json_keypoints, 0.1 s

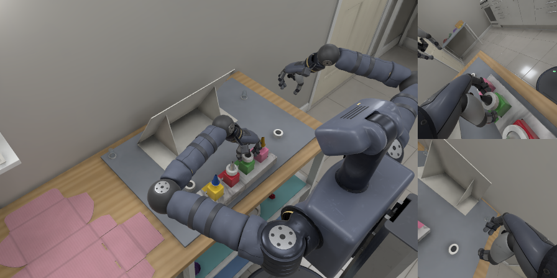R 490 -350 1113, 0 0 -100, 100 10 0, 40, tips 14 19 124, 24 74 125, 6 74 125, -10 40 66, -21 39 59. L 428 -63 989, 0 0 -100, 21 98 0, 46, tips 15 -16 124, 24 -77 125, 7 -78 125, -10 -41 59, -22 -40 53. Base. Camera -85 600 1985, 50 -45 -74, -67 -74 1
{"right": {"points": [489.5, -350.0, 1232.7, 460.1, -352.7, 1112.6, 519.4, -346.8, 1112.8], "thumb": [14.5, 19.4, 124.5], "index": [23.7, 74.0, 125.4], "middle": [6.1, 74.2, 125.0], "ring": [-10.0, 40.1, 66.3], "little": [-21.1, 38.9, 59.5]}, "left": {"points": [428.5, -63.5, 1108.8, 435.2, -31.1, 988.8, 421.6, -95.8, 988.8], "thumb": [14.9, -16.2, 124.2], "index": [24.2, -77.0, 125.5], "middle": [6.8, -77.8, 125.4], "ring": [-10.2, -41.4, 58.7], "little": [-21.9, -40.1, 53.1]}, "base": [0.0, 0.0, 0.000]}

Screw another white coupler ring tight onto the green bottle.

{"right": {"points": [489.5, -351.0, 1232.3, 460.3, -353.7, 1112.2, 519.3, -347.8, 1112.4], "thumb": [14.6, 19.4, 124.5], "index": [23.7, 74.1, 125.4], "middle": [6.1, 74.3, 124.9], "little": [-20.7, 38.9, 59.6]}, "left": {"points": [428.0, -64.3, 1109.7, 423.2, -31.3, 989.7, 432.6, -97.3, 989.7], "thumb": [15.0, -15.8, 124.2], "index": [24.2, -77.2, 125.4], "middle": [6.8, -78.5, 125.4], "ring": [-10.3, -41.1, 60.9], "little": [-20.9, -38.1, 56.1]}}
